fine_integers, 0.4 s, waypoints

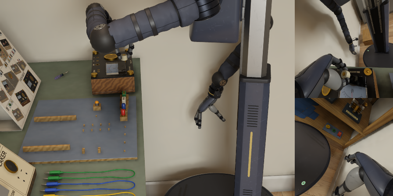R 70 -264 533, -33 -3 -94, 94 7 -33, 96, tips 15 -12 123, 21 106 124, 4 106 125, -13 107 122, -28 104 102. L 404 -11 952, 0 1 -100, 67 74 0, 19, tips 14 -30 124, 24 -63 125, 6 -64 125, -10 -42 56, -22 -42 51. Base. Camera -102 1770 1658, 20 -88 -44, -98 -21 -4
7032,-26422,53259,-19595,-21219,3654,9600,1499,-1208,12305,2109,10568,12423,397,10635,12531,-1252,10672,12161,-2814,10438,10221,40438,-1143,95193,-11248,-29294,-78,1878,1443,-3000,12390,2353,-6312,12545,590,-6444,12497,-999,-4193,5622,-2194,-4195,5081,0,0,0

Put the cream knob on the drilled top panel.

7043,-26453,53309,-19577,-21228,3606,9600,1492,-1200,12307,2112,10562,12425,393,10631,12533,-1256,10666,12164,-2816,10434,10224,41725,-7879,94528,-12209,-28914,-30,397,1884,-5889,11194,2099,-4705,11946,524,-5064,11882,-955,-4074,5751,-2159,-4197,5066,0,1,7
